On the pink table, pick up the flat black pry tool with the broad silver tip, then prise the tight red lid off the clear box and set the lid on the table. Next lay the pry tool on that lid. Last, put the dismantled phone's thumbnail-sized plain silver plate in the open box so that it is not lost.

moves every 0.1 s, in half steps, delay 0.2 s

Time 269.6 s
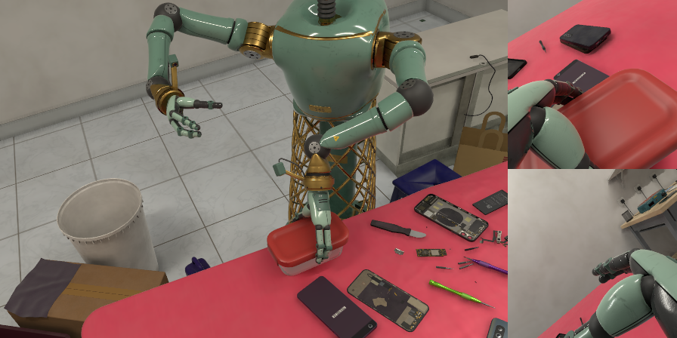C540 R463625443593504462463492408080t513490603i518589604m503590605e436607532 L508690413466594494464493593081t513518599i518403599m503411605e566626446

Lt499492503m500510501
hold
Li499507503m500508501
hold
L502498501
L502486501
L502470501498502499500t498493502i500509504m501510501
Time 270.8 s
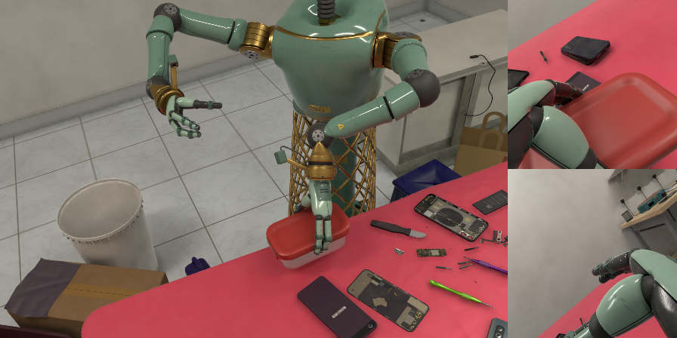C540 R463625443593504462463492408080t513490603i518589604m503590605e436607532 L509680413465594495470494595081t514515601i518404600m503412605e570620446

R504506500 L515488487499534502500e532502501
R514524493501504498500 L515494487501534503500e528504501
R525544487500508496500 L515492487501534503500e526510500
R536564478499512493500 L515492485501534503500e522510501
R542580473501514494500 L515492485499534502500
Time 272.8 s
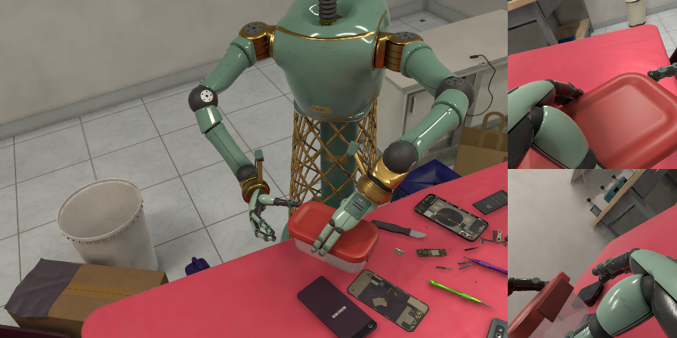C540 R497676417580491440440500420080t513490603i518589604m503590605e454645493 L519670401471591529561494579081t513515600i518406600m503413605e585627446

hold
R498498506 L499498508
hold
hold
hold
hold
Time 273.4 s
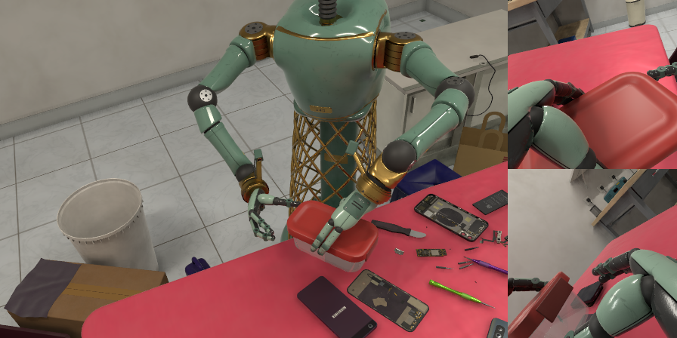C540 R497676417580491440440500420080t513490603i518589604m503590605e453645493 L519670401471591529561494579081t513516601i518406600m504413605e585626446

Rt500496499i500505498m500502499
Rt499489494i500513493m500509495
Rt500483490i500516490m500515491
Rt500484488i500515489m500516489
Rt500489491i500512490m500511491
Ri500509492m500507494
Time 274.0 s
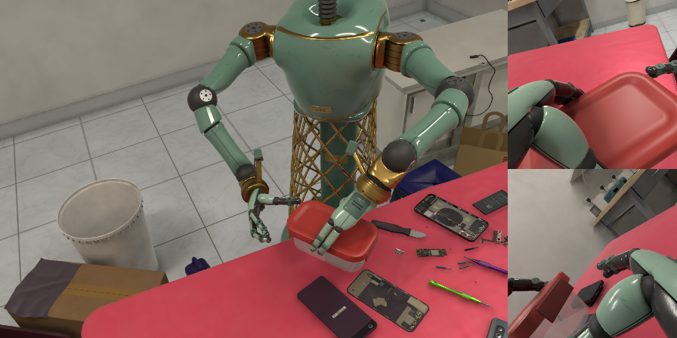C540 R497676417580491440440500420080t512476596i518601599m503601599e453645493 L519670401471591529561494579081t513516601i518406600m504413605e585627446

Rt500498498i500506493
hold
hold
R516498494t500504504i500490507m500494505 L498498504503502497500
R529500484t500510508i500486510m500488509
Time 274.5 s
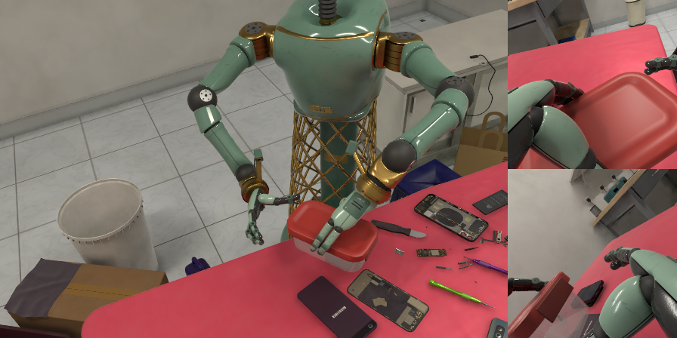C540 R497676417580491440440500420080t512469590i518611590m503610591e453645493 L519670401471591529561494579081t513516601i518406600m504413605e585627446

R535500480t500511508i500487509m500488509 L500500504503500499500
R537498479500502500500t500509506i500494504m500495504
R535498480i500497502m500496502 Lt500493502i498509503m500509501
R530500480t500500501 L499498506
R525498483t500504501i500490504m500493502
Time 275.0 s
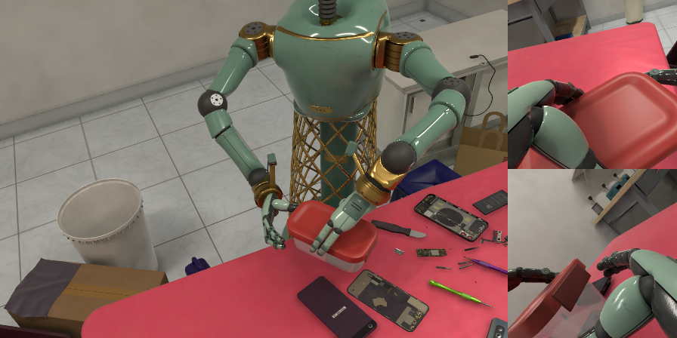C540 R505676412579491440440500420080t512480599i518597599m503599600e459646489 L519670401472591532562491578081t513516601i518406600m504413605e584627446

R523498486t500497498i501500500m500499501
R514498493t500504501i500499500
Rt500515504i500494501m500498500
Rt500501500i500503499m500501499 Lt497493502m502509501
hold
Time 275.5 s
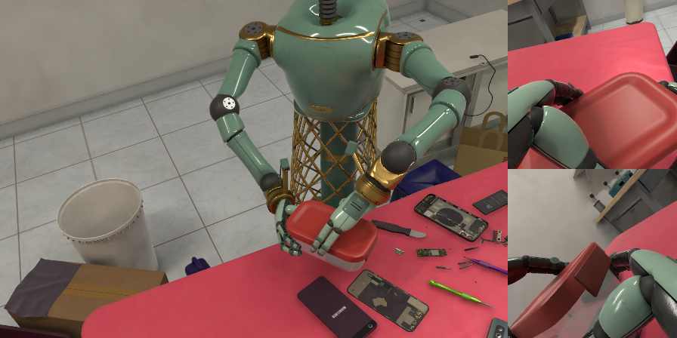C540 R511676407579491440440500420080t512483600i518593601m503596602e466648486 L519670401472591532562492578081t514516601i517406600m503413605e584626446

Ri500506498m500503500
hold
Rt500504503i500495503m500496503
Rm500494503
Ri500494504m500494503
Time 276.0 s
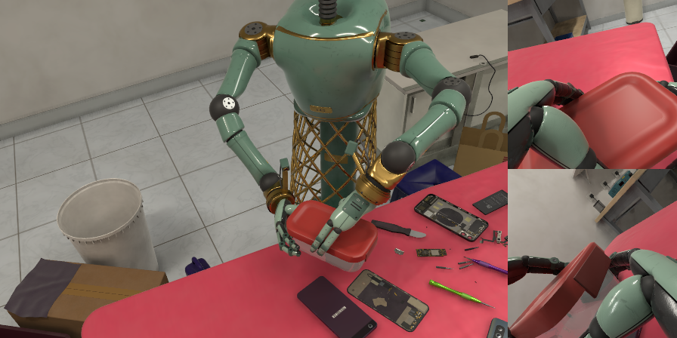C540 R511676407579491440440500420080t512483599i518596600m503597602e466648486 L519670401472591532562492578081t513516601i517406600m503413605e584626446

Rt500506503i500494503m500494502
Rt500506502i500494502m500495501
Ri500499500m500495500
Rm500495500
Rt500497499i500502499m500495500
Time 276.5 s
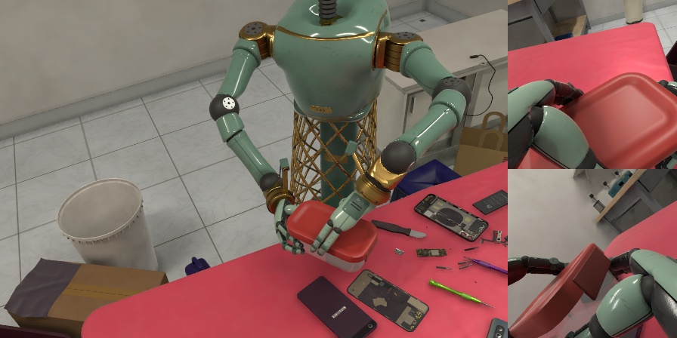C540 R511676407579491440440500420080t512491604i518588605m503587605e466648486 L519670401472591532562491578081t513516601i517406600m503413605e584626446

Ri500502499m500495500
Rm500495500
Rt501517503i500493502
Rt501533504i499483504m500491501
Rt502543500i499476504m500487500
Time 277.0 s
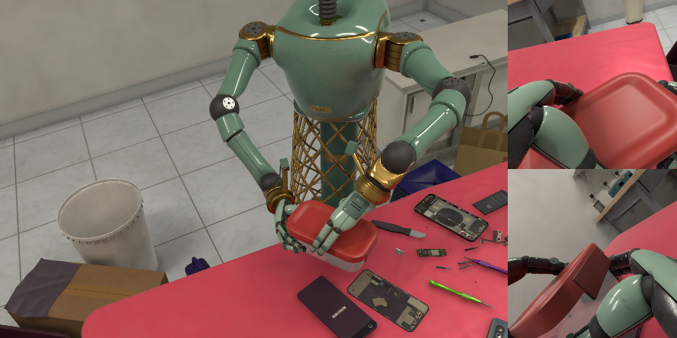C540 R511676407579491440440500420080t512489603i518590603m503582605e466648486 L519670401472591532562491578081t513516601i517406600m503413605e584626446

Rm500484499
Rt502537496i500477503m500480498
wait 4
Lt498496501i500505502m501505501
Lt501500500i500500501m500500501
Lt500502499i500499499m500499500
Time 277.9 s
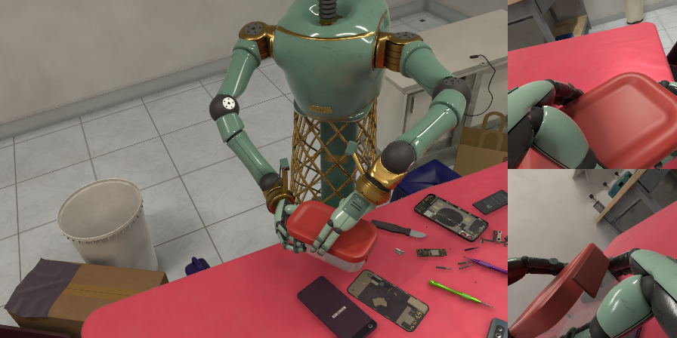C540 R511676407579491440439500421072t513498605i518584605m503582605e466648487 L519670401472591532562492578081t513516600i517405600m503412606e584626446

Lt500503498i500498498m500498499
Lt497503498i500497498m501497499
Lt499505497i500491494m501488493
Lt499507495i500490493m501484489
Lt499506496i500494496
Lt499503497i500499500m500494496
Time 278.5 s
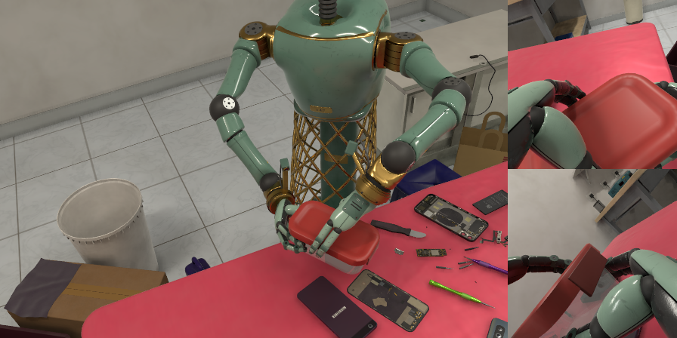C540 R511676407579491440440500420072t512498605i518584605m503582605e466648486 L519670401472591532562491578081t512522597i517398596m503404602e584626446

Lt501501498
Lt502500499
hold
L500486504
L500464504
L508446512499498497500
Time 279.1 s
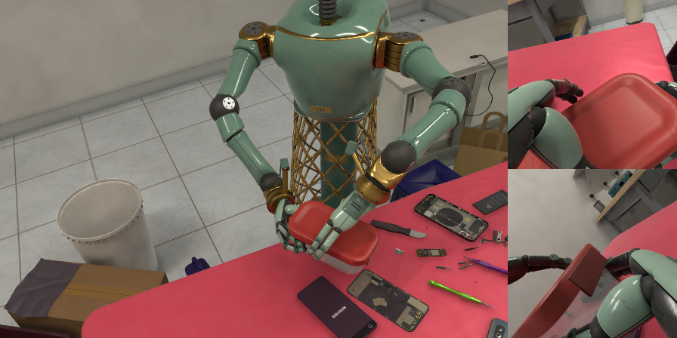C540 R511676407579491440440500420072t511498605i518584605m503582605e466648486 L519669401472591532562491578081t513527593i517395594m503394595e584626446

L526440525496496494500
R499498506499500497500 L550452539491494490500e556474518
R497498507496500494500 L573476554487492485500e580484531
R498498506494502493500 L582496562485490485500e587492540
L585504565486490483500e582500547
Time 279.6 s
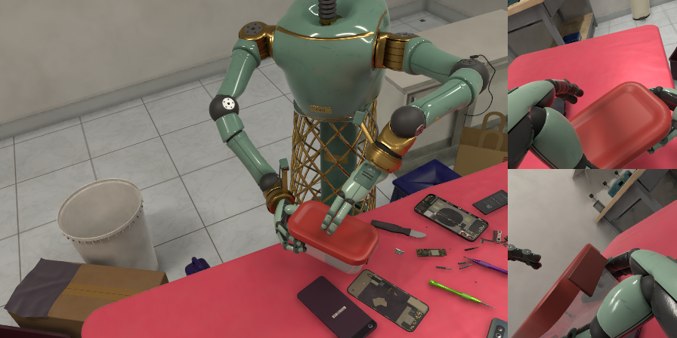C540 R511676408579490440440501420072t511498605i518584605m503582605e466648487 L527657406477594526558492581081t513527593i517395594m503394595e592619449

R498498504 L585516561486492483500e572510549
L579534554486492483500e564526548
L570556546487492484500
Rt504538497i498479503 L557578534489492484500
L542590523492494488500
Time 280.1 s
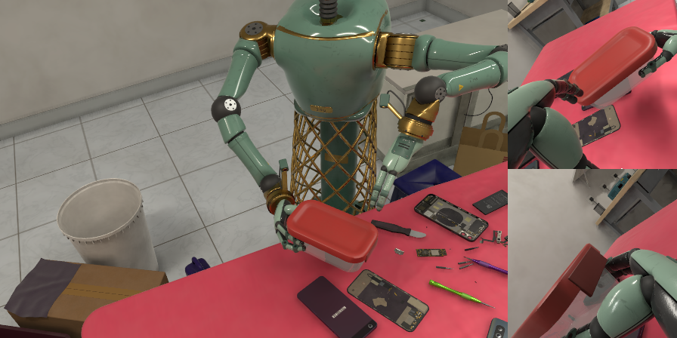C540 R510676408579487439439500421072t511498605i518584605m503582605e467650487 L551662421489599509549498587081t513527593i517395594m503394595e615621463

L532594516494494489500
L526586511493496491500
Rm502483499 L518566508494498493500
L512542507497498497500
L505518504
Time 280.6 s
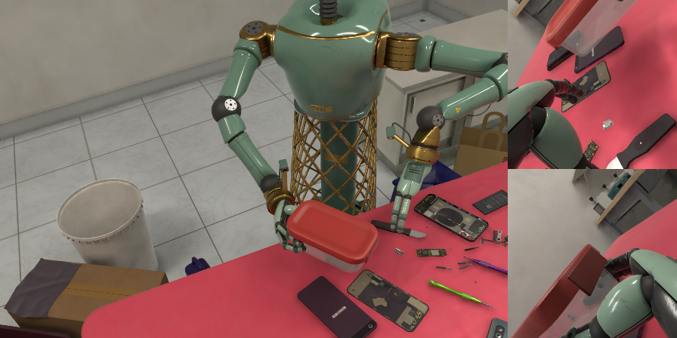C540 R510676408578487439439500421073t512498605i517585605m502581606e467650487 L562686425498600501545500590081t513527593i517395594m503394595e622629470

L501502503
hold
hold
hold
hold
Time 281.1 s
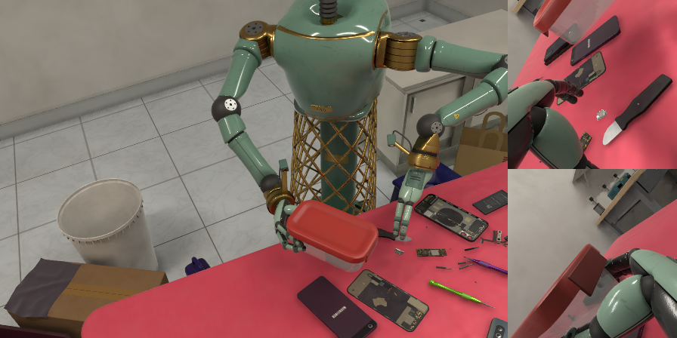C540 R510676408578487439439500421073t512498605i517585605m503581606e467650487 L563690426499600500544500590081t513527593i517395594m503394595e622630470

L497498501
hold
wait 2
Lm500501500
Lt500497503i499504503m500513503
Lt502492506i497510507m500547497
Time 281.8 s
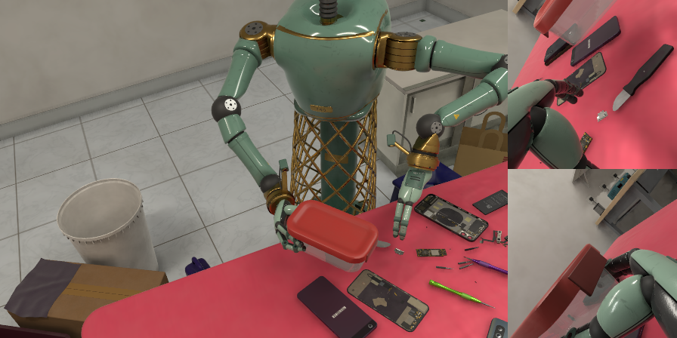C540 R510676408578487439439500421073t512498605i517585605m503581606e467650487 L563690425499600500544500590081t513527593i517395594m503394595e622630470

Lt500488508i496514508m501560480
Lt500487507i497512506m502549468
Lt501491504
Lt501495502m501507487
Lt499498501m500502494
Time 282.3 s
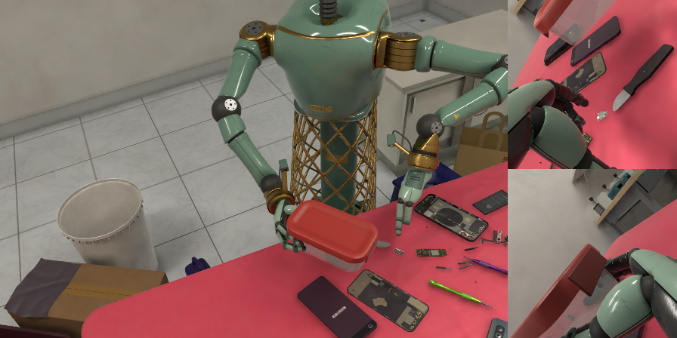C540 R510676408578487439439500421073t512498605i517585605m503581606e467650487 L563690425499600500544500590067t513514602i513409603m505459573e622630470

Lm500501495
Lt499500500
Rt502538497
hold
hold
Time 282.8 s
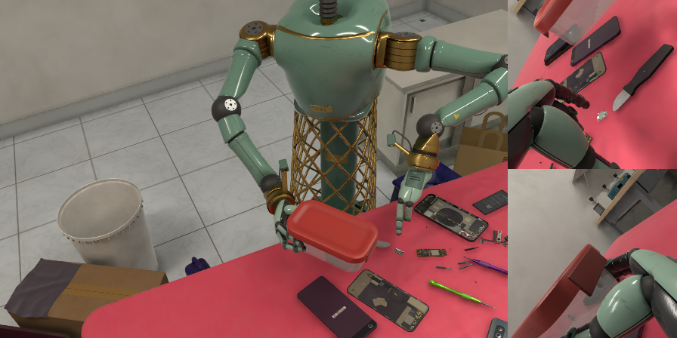C540 R510676408578487439439500421073t512498605i517585605m503581606e467650487 L563690425499600500544500590061t513510603i513411603m505463563e622630470

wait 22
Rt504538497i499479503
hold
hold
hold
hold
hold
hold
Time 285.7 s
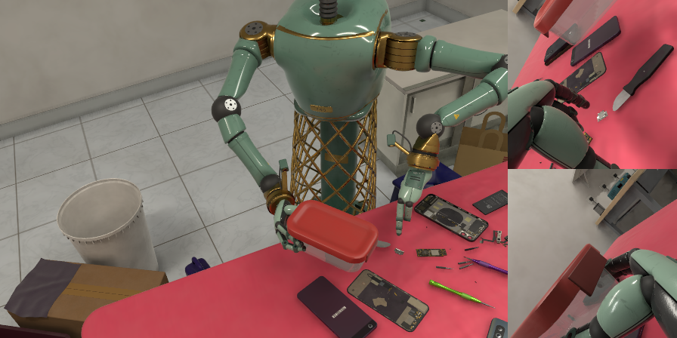C540 R510676408578487439439500421073t512498605i517585605m503581606e467650487 L563690425499600500544500590061t513511603i513411603m505463562e622630470

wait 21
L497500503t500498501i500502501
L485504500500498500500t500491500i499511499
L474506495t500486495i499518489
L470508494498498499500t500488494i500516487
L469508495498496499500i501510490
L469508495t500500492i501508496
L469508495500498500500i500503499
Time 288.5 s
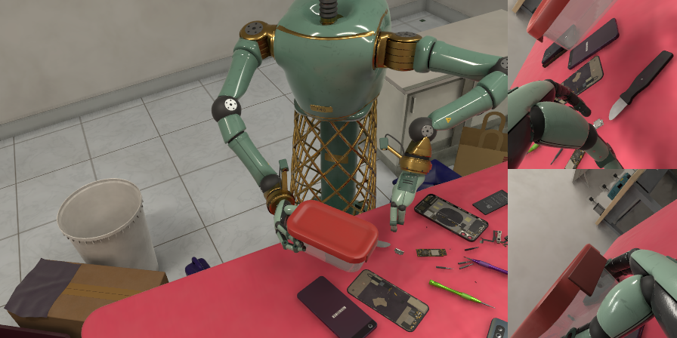C540 R510676408578487439439500421073t512498605i517585605m503581606e467650487 L558691424500600500543500590036t513495603i512430595m505463562e618629465

L469508495500496500500t499500488i500503500
L467508495t500492492
L467508495500498500500t500499500i501503499
L469508495500498500500t500492500i502510497m500500498
L471510496500498500500t500496498i500501500m500501500
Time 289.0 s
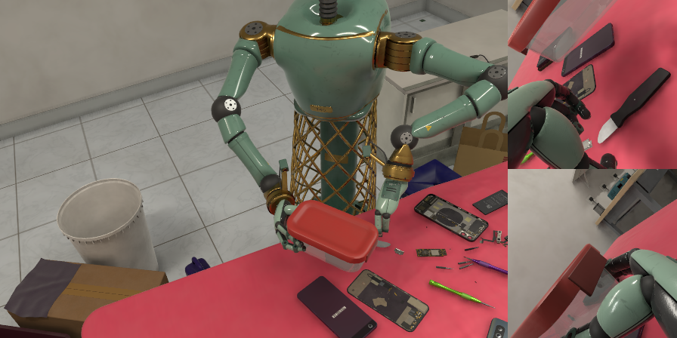C540 R510676408578487439439500421073t512498605i517585605m503581606e467650487 L549694422500600500540500592028t513490593i513436592m505463562e609629457

L471512496498498499500i500503500m500500499
L479520498t500501498i499495501m500500501
L491526500499498502500t500500499
L497524503
L498522504500500500500t500499500e494518498
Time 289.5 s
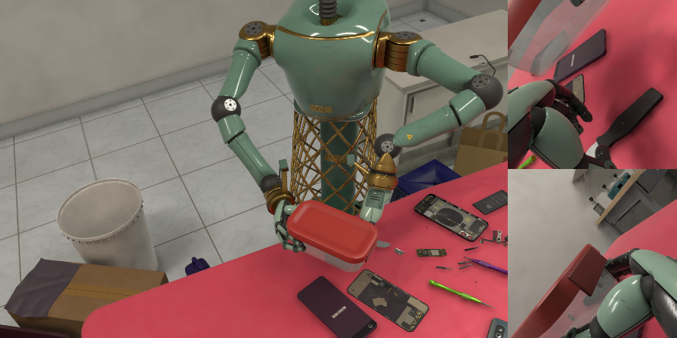C540 R510676408578487439439500421073t512498605i517585605m503581606e467650487 L542698420501600500538500592020t513485591i514441591m505463561e601630451

L500518504
L501512503
L499506502
hold
Li500500501
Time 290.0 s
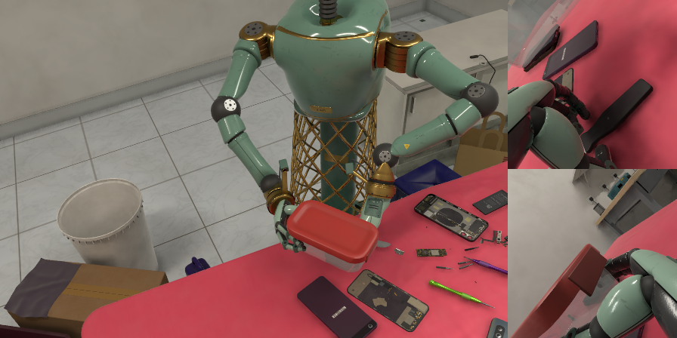C540 R510676408578487439439500421073t512498605i517585605m503581606e467650487 L542703420500600500538500593021t513484590i514437591m505463562e600634451

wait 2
L499502502
L499504502
hold
Li500499501
Rt503538497i500480503m500482499
hold
Lt501496500i500503501
Lt501495500i501504501
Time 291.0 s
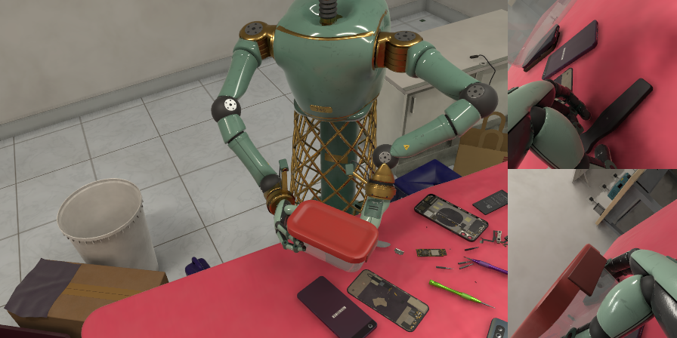C540 R510676408578487439439500421073t512498605i518585605m503581606e467650487 L541704420500600500538500593021t513484590i514438591m505463562e600634451

Li501505500
Lt500497500i500505500
Li500504501
L500502504t500498500i500504501
Lt500498500i500504501
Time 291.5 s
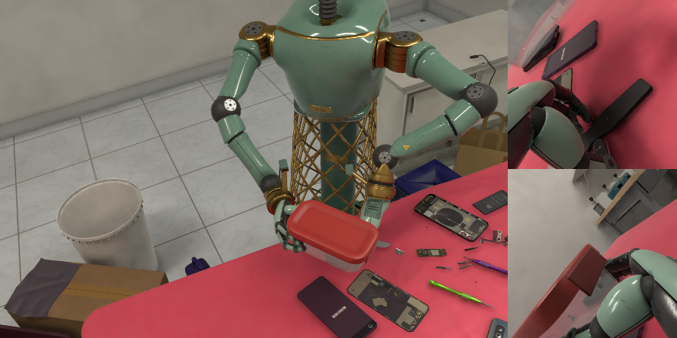C540 R510676408578487439439500421073t512498605i518585605m502581606e467650487 L541704420500600500538500593013t514479590i514444591m505463562e600634451

Li500500501
Lt501494497i501506497m500500499
Lt502486494i503513493m500500497
Lt502481491i504518489
Lm500500497
Lt502480490i503519489m500500497
hold
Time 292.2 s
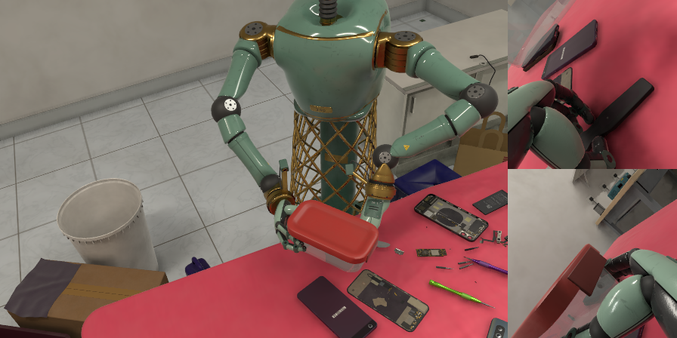C540 R510676408578487439439500421073t512498605i518585605m502581606e467650487 L541704420500600500538500593009t514476590i515446591m505463560e600634451

Lm500500497
hold
L501500503
L501490503m500500498
L498476504
L499468508498506499500
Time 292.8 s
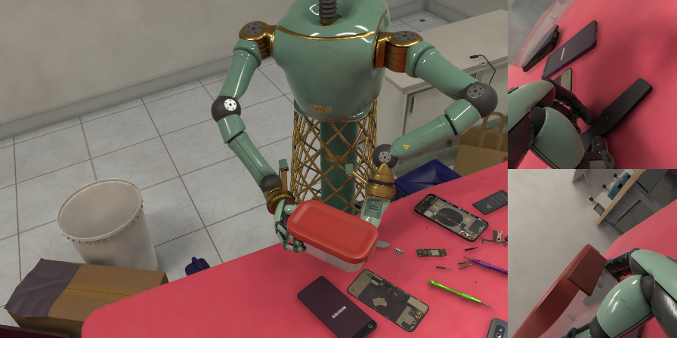C540 R510676408578487439439500421073t512498605i518585605m502581606e467650487 L541703420500600500538500593009t514476591i515446591m505463555e600634451

L499470513494512499500m500499499
L496478520492522499500
L495486526490530498500
L496490529488534497500
L497490531488534497500
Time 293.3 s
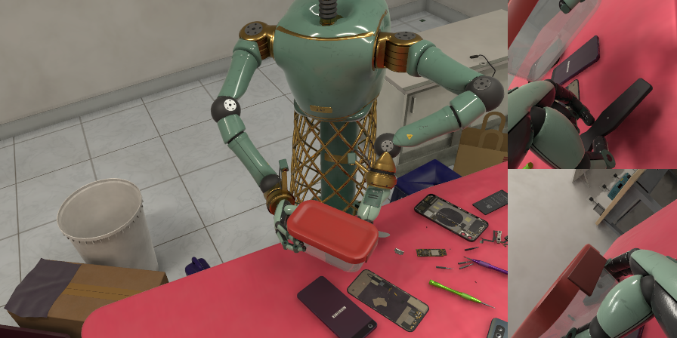C540 R510676408578487439439500421073t512498605i518585605m502581606e467650487 L541697422501600497547503588009t515476591i515447591m505462553e603631452

L496490533488534497500
L497490531488534497500
L496490529488536497500
L491490525488536497500
L490490518490534498500
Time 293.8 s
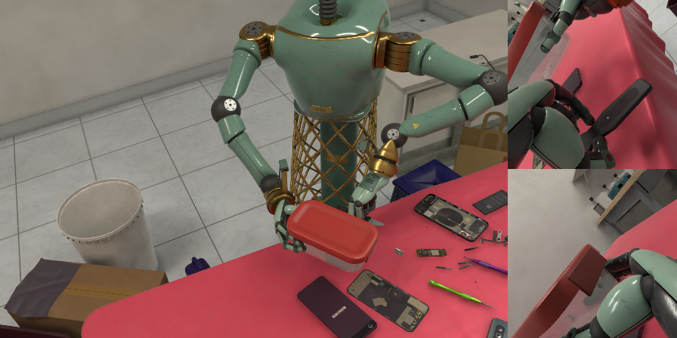C540 R510676408579487439439500421073t512498605i518585605m502581606e467650487 L540694430500599485573510568009t515476591i515447591m505462553e608630456

L489490510490534498500
L488490503488534497500
L484490497488534497500
L481490494488534497500
Rt502538497i498481503m502482499 L480490491488534497500
